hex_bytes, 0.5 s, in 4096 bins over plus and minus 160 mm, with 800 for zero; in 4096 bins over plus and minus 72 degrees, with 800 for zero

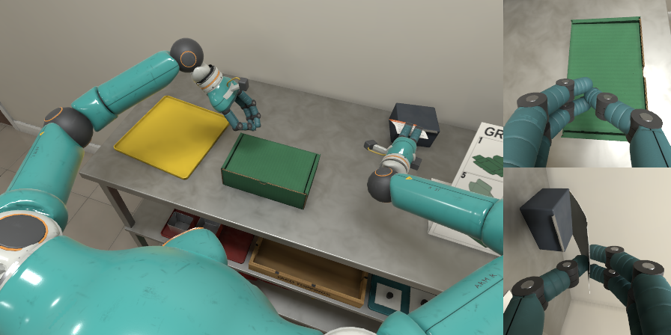R 408 607 585, 55 20 81, 5 -98 20, 0, tips 0 -6 145, 12 8 146, -12 6 146. L 4 598 610, 61 78 -11, -35 14 -93, 0, tips 0 6 144, 12 -3 146, -12 -3 146. Base. Camera 1633, 0 79 62, 100 0 0

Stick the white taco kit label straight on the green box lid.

C7E7C242580B7AA811FF58008008008008008008008008008137BB81880F80380DFFF800800800800800800800800800800800800
